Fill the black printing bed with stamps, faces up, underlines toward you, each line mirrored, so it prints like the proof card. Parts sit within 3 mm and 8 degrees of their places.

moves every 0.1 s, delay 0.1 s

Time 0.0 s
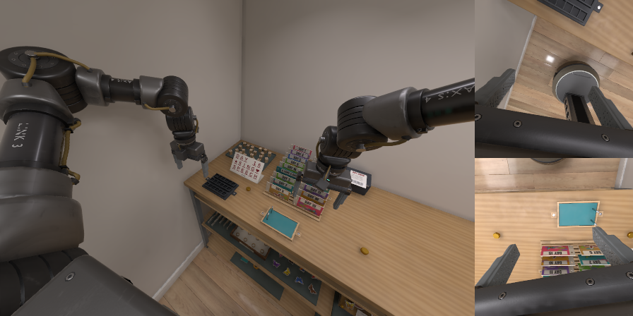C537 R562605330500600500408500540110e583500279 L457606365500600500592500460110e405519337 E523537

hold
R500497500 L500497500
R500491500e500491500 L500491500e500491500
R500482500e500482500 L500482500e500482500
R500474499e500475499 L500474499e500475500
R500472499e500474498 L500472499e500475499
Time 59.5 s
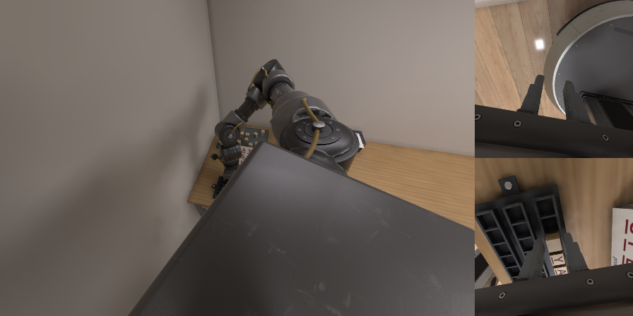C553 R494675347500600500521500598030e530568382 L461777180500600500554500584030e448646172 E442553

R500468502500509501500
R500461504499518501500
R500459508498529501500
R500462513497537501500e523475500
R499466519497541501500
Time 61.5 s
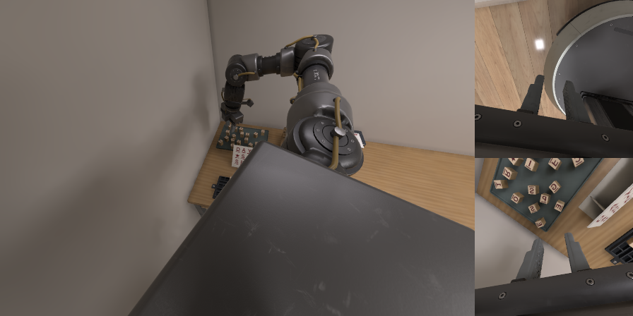C553 R491637402489598516554519418033e555550380 L461777180500600500554500584030e448646173 E442553

R497510558501505500500
R497514558
R497522554
R497530550e457513504
R498540541
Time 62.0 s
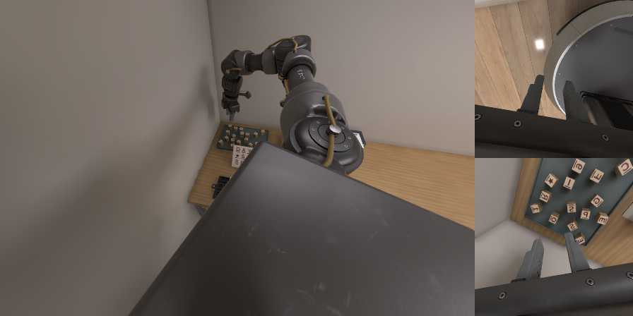C553 R490642430491598518542520412033e541552382 L461777180500600500554500584030e448646173 E442553

R498545532
R499545519
R500539509
R500528502
R500517499
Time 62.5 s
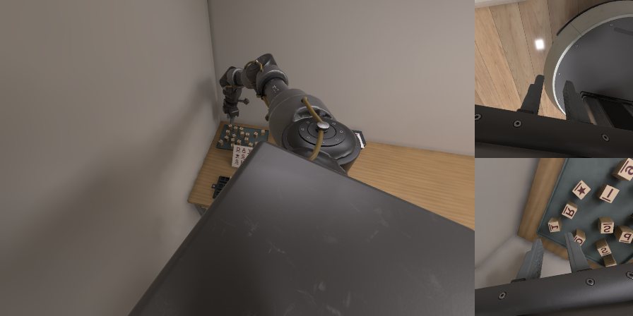C553 R490662444491598518543520412033e522565381 L461777180500600500554500584030e448645172 E442553

hold
R500502499
R500500500
hold
hold
R499502504
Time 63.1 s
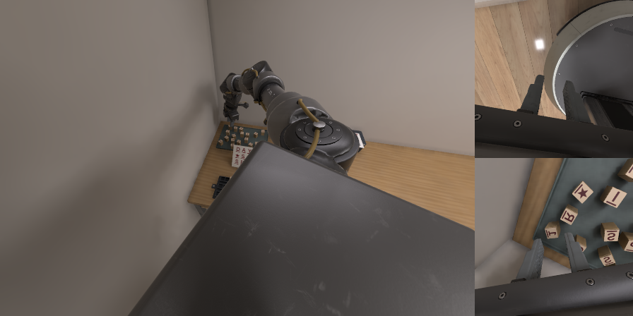C553 R490666444491598519543521412033e520569381 L461777180500600500554500584030e448645172 E442553

R498505507
R498509508
R499512506
R499517503
R500520501
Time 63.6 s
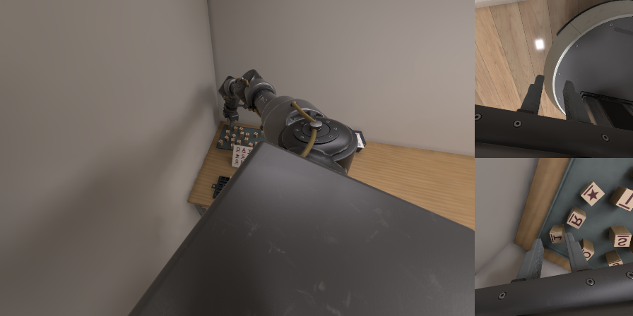C553 R489670447491598518543520412033e514574379 L461777180500600500554500584030e448645172 E442553

R500516500
R500509500500500500476
R500503500
R500502500
hold
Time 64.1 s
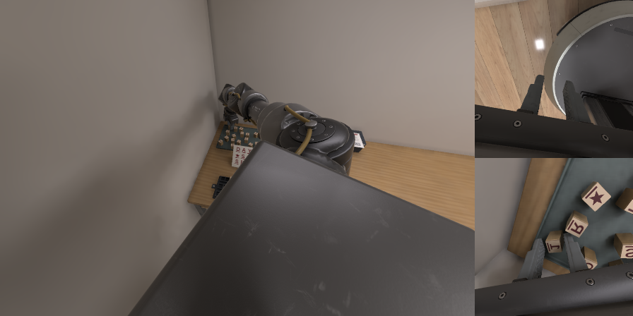C553 R489676447491598518543520412023e508583375 L461777180500600500554500584030e448645172 E442553

hold
hold
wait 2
R500493500
R500486500
R500477499
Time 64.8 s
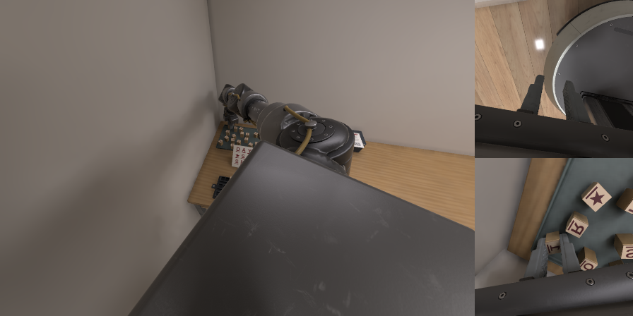C553 R489676447491598519543521412019e508583375 L461777180500600500554500584030e448645172 E442553

R500471498
R500460496
R500452492
R500448483
R500450473e546458505
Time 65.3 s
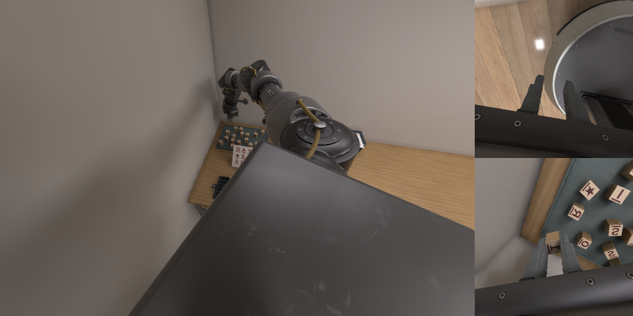C553 R489660446491598519543521412019e520566381 L461777180500600500554500584030e448645172 E442553

R500457463e546467501
R500464454e544475499
R500473448e539485497
R499479445e532490496
R499486443e525495496
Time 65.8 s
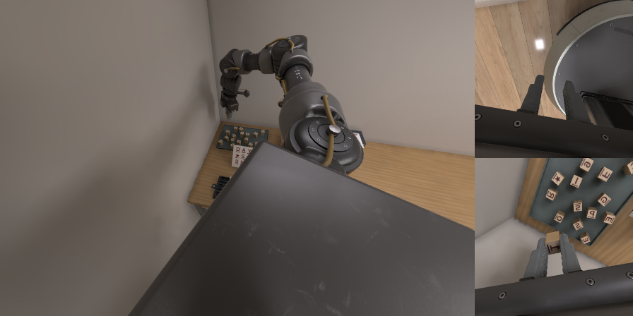C553 R489639428491598519543521412019e542551382 L461777180500600500554500584030e448646173 E442553

R499491441e520497496
R500496441498495500500
R499498441498489499500
R499501443497478498500
R499503446497468498500
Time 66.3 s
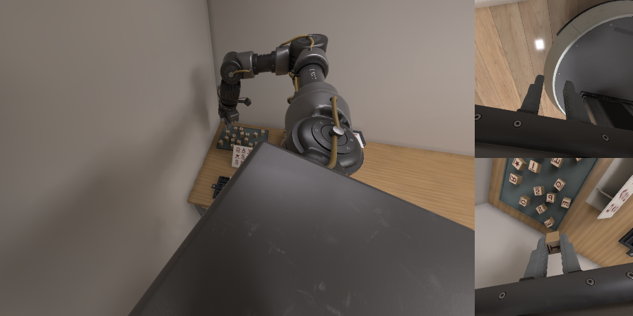C553 R488634400490598518549521416019e553550380 L461777180500600500554500584030e449646173 E442553

R500505453497462497500
R500506460497459497500
R499507464497458497500
R499508466497458497500e495499501
R499509467498459496500 Le499500499
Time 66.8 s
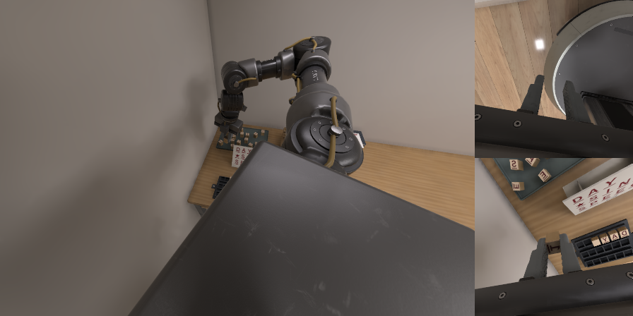C553 R488636378486599507590515460019e555551380 L461777180500600500554500584030e449646173 E442553

R500510469499459496500
R500512469500459497500
R500514471501459497500
R500517472501459497500e476503504
R500519475501459497500
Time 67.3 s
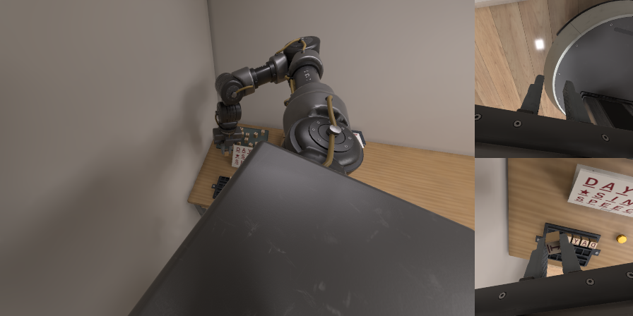C553 R488642362491600498595509528019e548552381 L461777180500600500554500584030e448646173 E442553

R500522477502459497500
R500525480502459498500
R500527483503459498500
R500529487503460498500
R500534491503466499500e477517499
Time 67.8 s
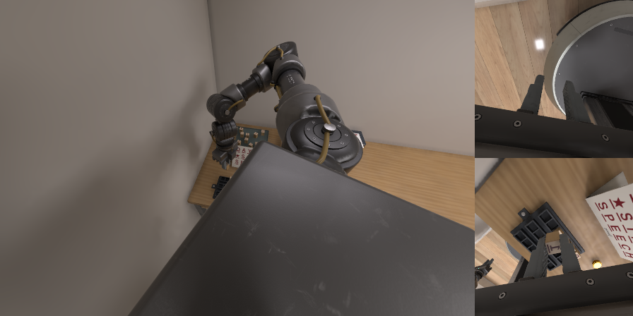C553 R488653352498600497555503584019e535557383 L461777180500600500554500584030e449646173 E442553

R500537494502476500500
R500534497501487500500
R501526499500495500500
R501516500
R500509500
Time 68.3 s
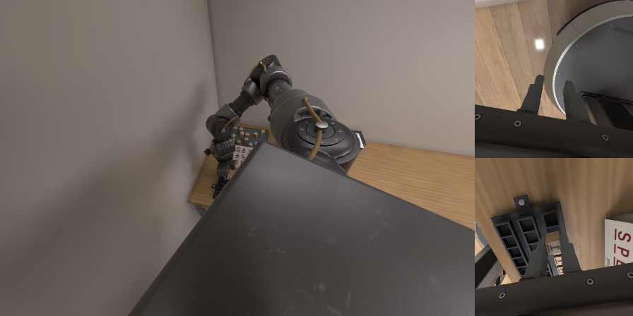C553 R488669349500600500521500598019e527566382 L461777180500600500554500584030e448646173 E442553

hold
R500501500
hold
hold
hold
R500500500
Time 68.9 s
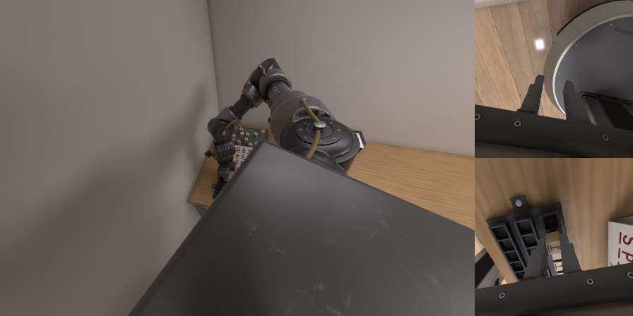C553 R488672349500600500521500598019e527567382 L461777180500600500554500584030e448646173 E442553

R500501500
R501503500
R501505500
R501506500
R500506500
R500506500
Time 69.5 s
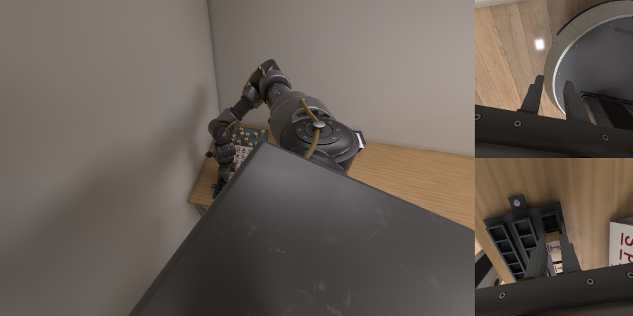C553 R488673349500600500521500598019e526568381 L461777180500600500554500584030e448646173 E442553

R500506500
R500505500
R500503500
hold
hold
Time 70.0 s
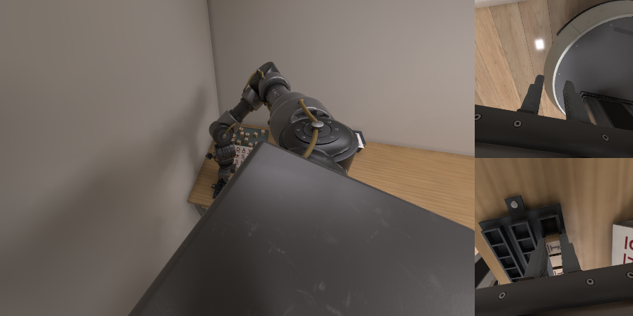C553 R488676349500600500521500598019e526570381 L461777180500600500554500584030e448646173 E442553

R500500500500500500511
hold
hold
hold
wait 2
R500489499
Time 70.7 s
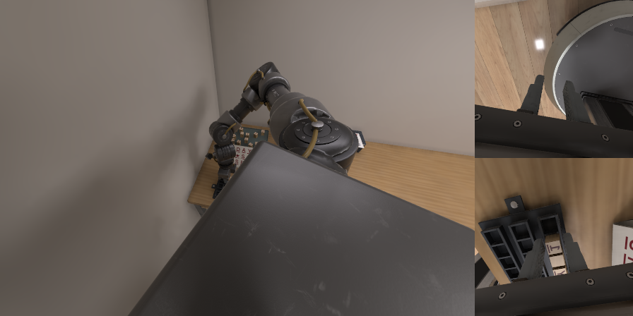C553 R488676349500600500521500598030e526570381 L461777180500600500554500584030e448646173 E442553

R500477500
R501463503500501500500
R504455506500503500500
R508452514500505500500e523468503
R513453523500507500500
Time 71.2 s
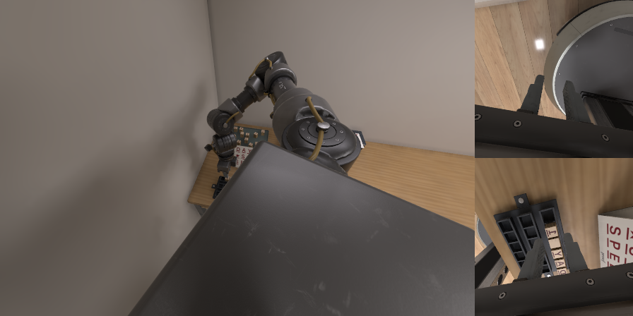C553 R489661350500600500523500597030e530563382 L461777180500600500554500584030e448646173 E442553

R518458533500508499500
R521466539500508499500
R524475545500508500500
R525481548500508500500
R526487550500508500500
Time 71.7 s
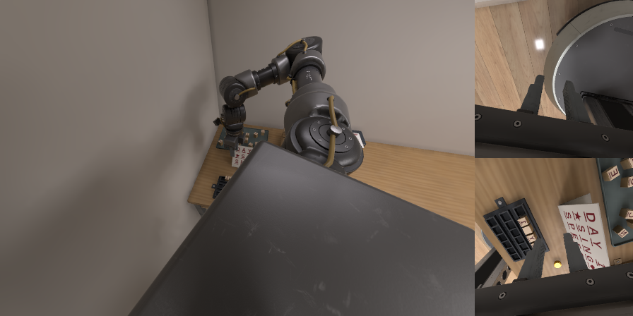C553 R498643368499600500536501593030e551552381 L461777180500600500554500584030e448646172 E442553

R526491551501508500500
R526496550501508499500
R526498551501508499500
R527501551500508500500
R527504551501507500500
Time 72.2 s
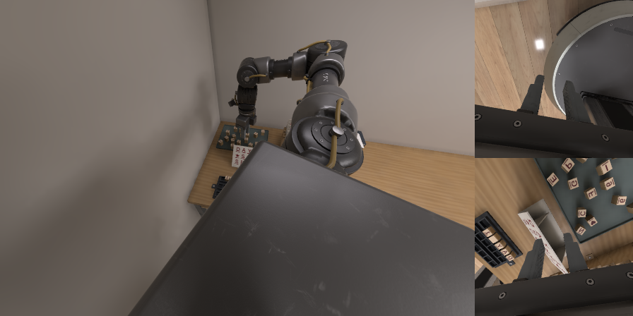C553 R512640393500600500548500587030e565552376 L461777180500600500554500584030e448646172 E442553

R527509551501507500500
R525513549501508499500
R524520547501508500500e486501506
R522528544501508500500e478502508 Le501500501
R519537537501506500500e474508509
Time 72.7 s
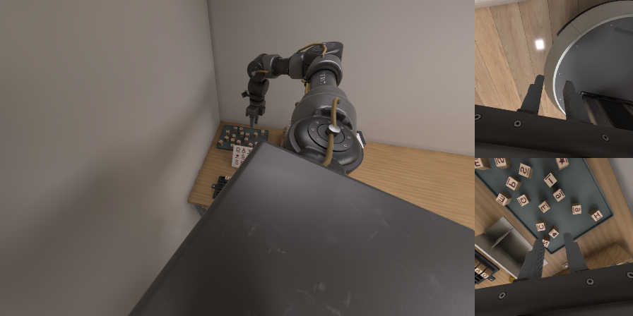C553 R525647417499600499560501580030e564554377 L461777180500600500554500584030e449646173 E442553

R515544529501505499500
R508542517
R503537508
R500526502
R500515500
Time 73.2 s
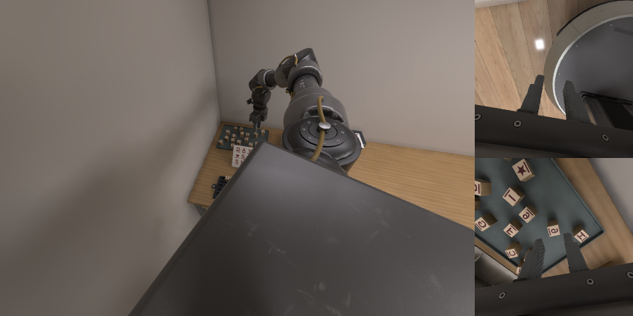C553 R530665427500600499564500577030e552560380 L461777180500600500554500584030e448646172 E442553

R500507499
hold
hold
hold
R499507500
R499514500
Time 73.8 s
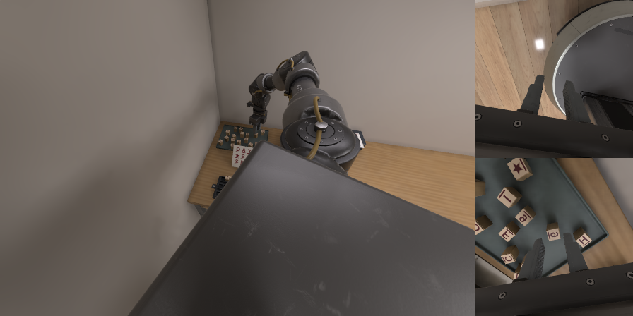C553 R530668427500600500564500577030e550562380 L461777180500600500554500584030e448646172 E442553

R499520500
R499519500
R500513500
R499507500500500500479
R500503500
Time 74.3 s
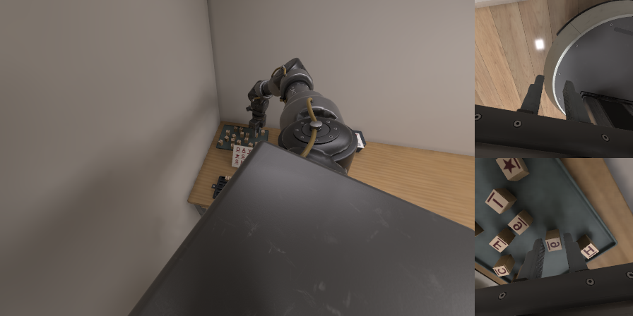C553 R530676427500600500564500577030e546567380 L461777180500600500554500584030e448646172 E442553

hold
hold
hold
hold
hold
R500493500
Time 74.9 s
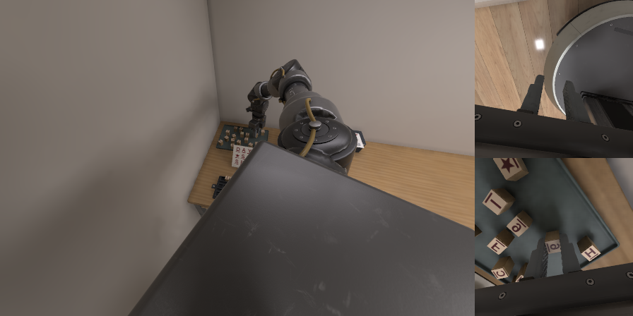C553 R530677428500600500564500577019e545568380 L461777180500600500554500584030e448646173 E442553

R500486500
R500477500
R500472499
R498462497
R495454492500499500500
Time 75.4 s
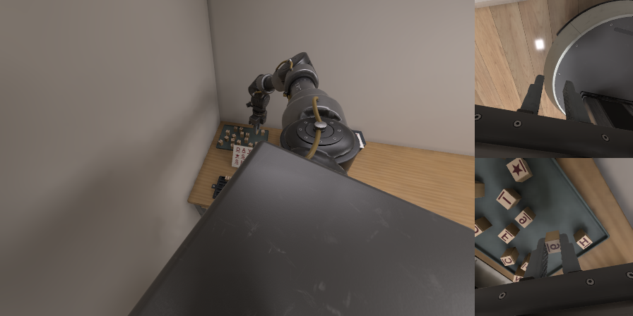C553 R530667427500600500564500577019e549563380 L461777180500600500554500584030e448646172 E442553

R491450485500498500500
R487452476500496500500
R481459467499494500500
R476466461499492500500
R473475457499492500500
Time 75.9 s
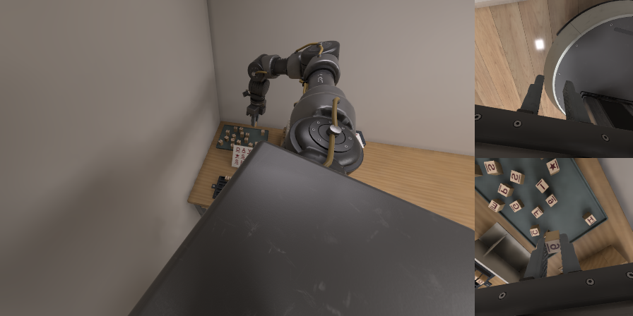C553 R523645417500600501559500581019e562553378 L461777180500600500554500584030e448646173 E442553

R471481454499492500500
R470487451499492500500
R470492450499493500500e493495503
R469496450499493500500e486494505 Le501500500
R469499450499492500500e481494507
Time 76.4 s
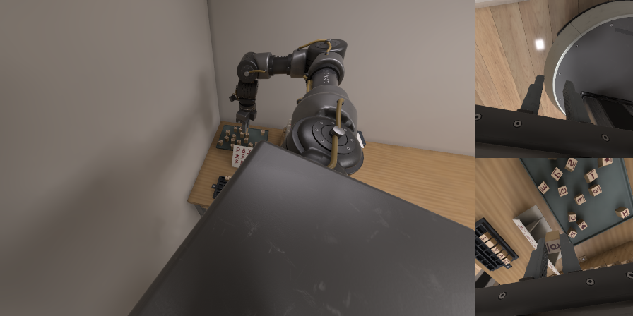C553 R509638395500600501548499588019e565552377 L461777180500600500554500584030e449646173 E442553

R469502449499492500500
R469505450499492500500
R470509449499493500500
R471513452499493500500
R472519453499492500500
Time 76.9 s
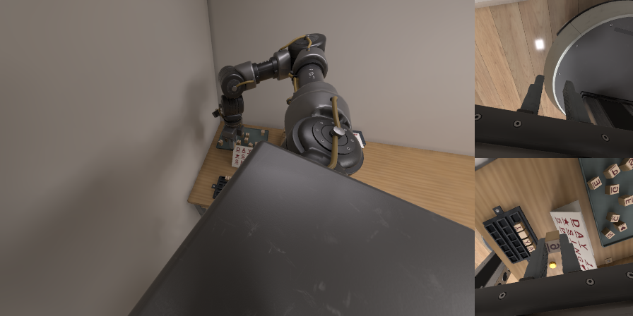C553 R494640370500600501536499593019e552550381 L461777180500600500554500584030e448646173 E442553

R474526457500492500500e450508506
R477535462500492500500e452515504
R482542470500493501500e459522500
R488546480499494501500e471526498
R494545489e482527497
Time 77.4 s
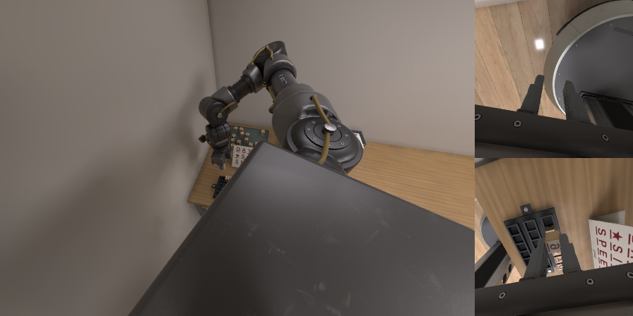C553 R483656352500600501524499597019e528556383 L461777180500600500554500584030e448646173 E442553

R498537496500498500500
R500529499
R500517501
R500510500
R500504500
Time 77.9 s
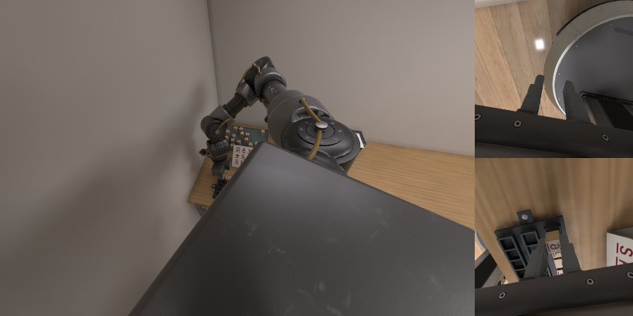C553 R482670350500600500521500598019e522566381 L461777180500600500554500584030e448646172 E442553

hold
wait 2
R500500500
R500501501
R500503501
R500505500
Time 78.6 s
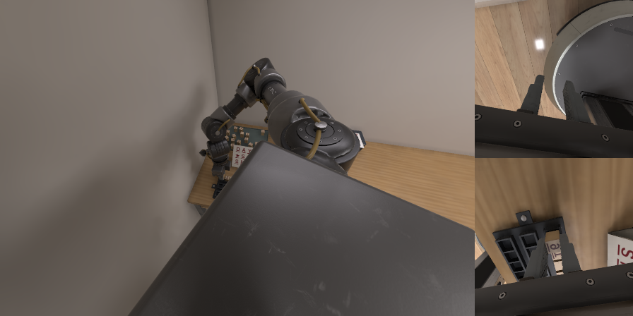C553 R482671350500600500521500598019e522567381 L461777180500600500554500584030e448646172 E442553

R500506500
R500506500
R500506500
R500508500
R500498501
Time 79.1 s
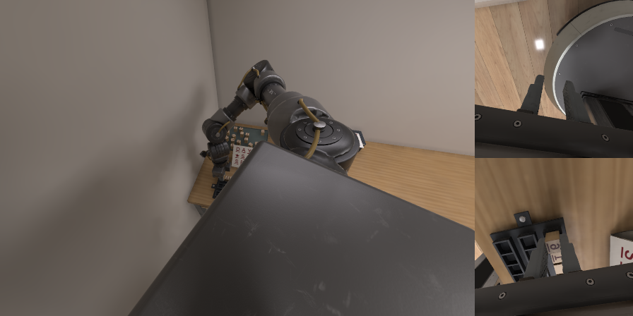C553 R482674350500600500521500598019e521568381 L461777180500600500554500584030e448646173 E442553

hold
hold
hold
hold
hold
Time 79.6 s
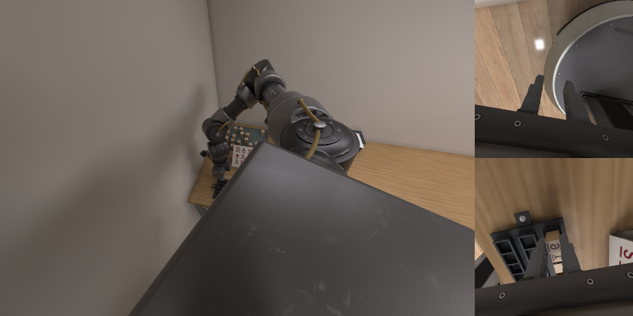C553 R482673350500600500521500598019e521568381 L461777180500600500554500584030e448646173 E442553

R500501500
R500502500
R500504500
R500505500
R500504500
R500504500
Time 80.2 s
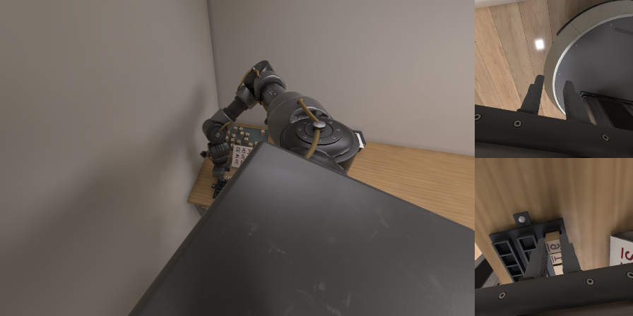C553 R482674350500600500521500598019e521569381 L461777180500600500554500584030e448646172 E442553

R500503500
hold
hold
R500500500500500501511
hold
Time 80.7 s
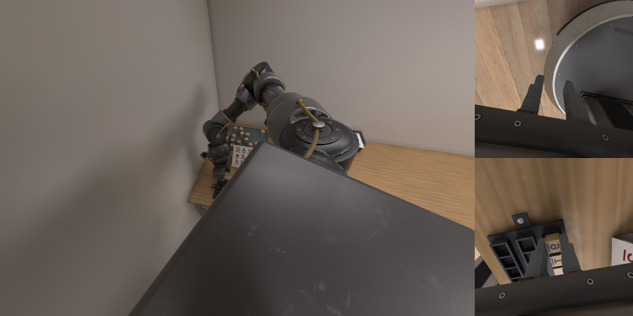C553 R482675350500600500521500598019e521569381 L461777180500600500554500584030e448646172 E442553

R500500500500500500500
hold
hold
hold
R500489500
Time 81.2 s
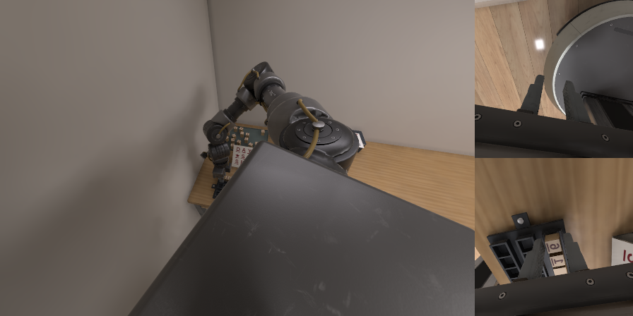C553 R482675350500600500521500598030e522569381 L461777180500600500554500584030e448646172 E442553

R500478501
R500464503500501501500
R502456507500502501500
R505451516500503501500
R508453526501504502500
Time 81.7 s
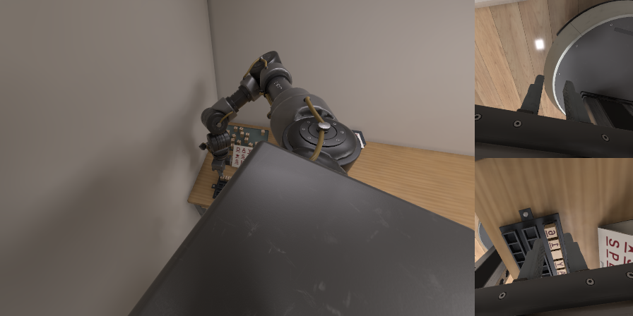C553 R483660352498600500523500597030e526562382 L461777180500600500554500584030e448646172 E442553

R512459537501505502500e541474500
R514466545500505502500e544479497
R515475551500505502500
R515481554501505502500
R516487555501505502500
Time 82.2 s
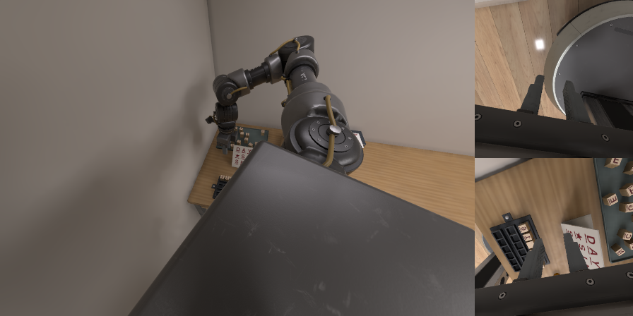C553 R488643372494600501530500595030e545552382 L461777180500600500554500584030e449646173 E442553

R516491556501505502500
R516495557502504503500
R516498557502504503500
R516501557502505502500
R516504557501505502500
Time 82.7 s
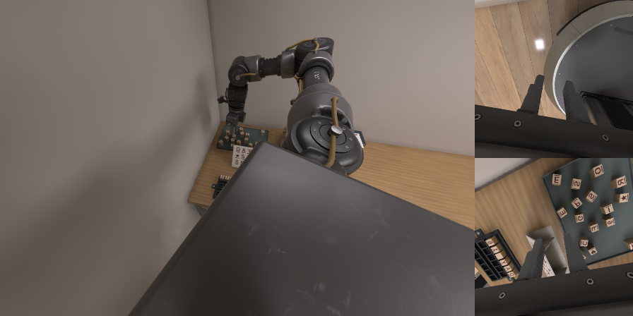C553 R497640400490599503538501593030e557551379 L461777180500600500554500584030e449646173 E442553

R515508556502505502500
R515512556502505502500e487501505
R515519553502504502500e479504505
R514526550502503502500e473509505
R512537541
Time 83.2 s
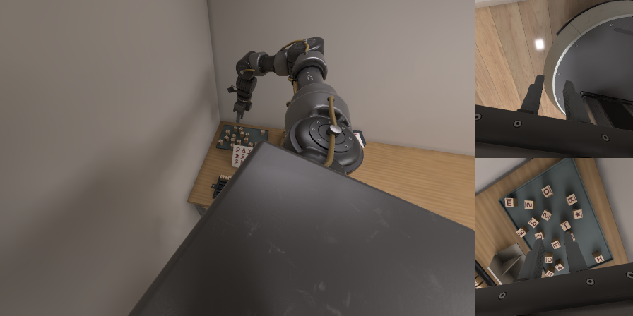C553 R505646427487599506545501589030e552552380 L461777180500600500554500584030e448646172 E442553

R509544533501501500500
R505544520
R502538509
R500527502
R500516500
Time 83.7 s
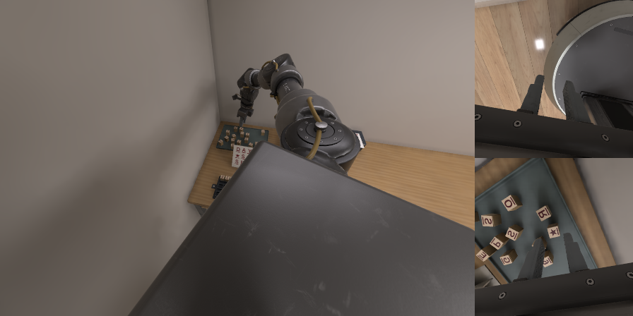C553 R508665439487599506546501589030e537564382 L461777180500600500554500584030e448646172 E442553

R500507499
hold
hold
hold
R497507501500499500500
R494515503
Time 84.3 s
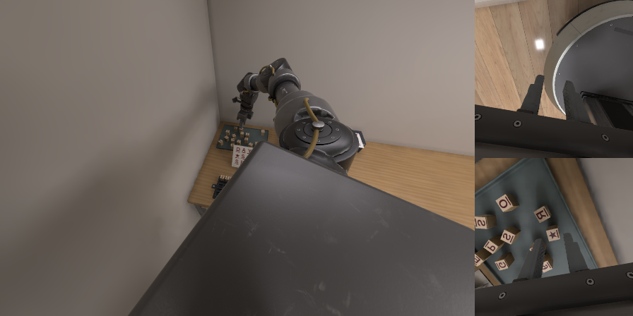C553 R508668439487599507546500589030e535567382 L461777180500600500554500584030e448646172 E442553

R495520502500499500500
R497520501
R500514500
R500507500500500500479
R501502500
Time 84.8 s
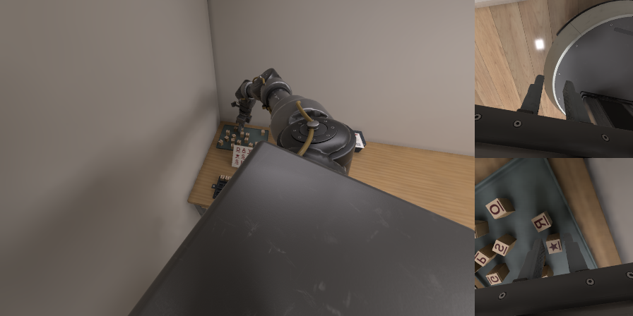C553 R506676440486599506545500589030e529575380 L461777180500600500554500584030e448646172 E442553

hold
R499501500
hold
hold
R500501500
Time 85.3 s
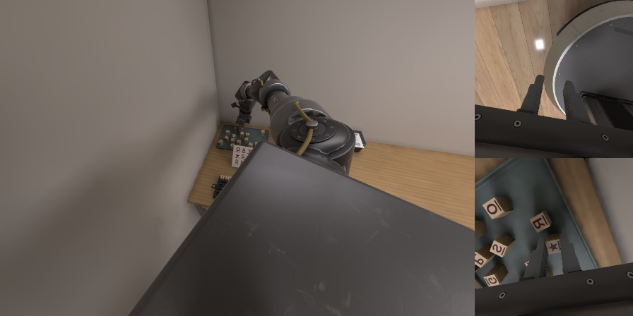C553 R506676440486599506545500589019e528576380 L461777180500600500554500584030e448646173 E442553

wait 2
R500494500
R500487500
R500478500
R501471499
R500460494
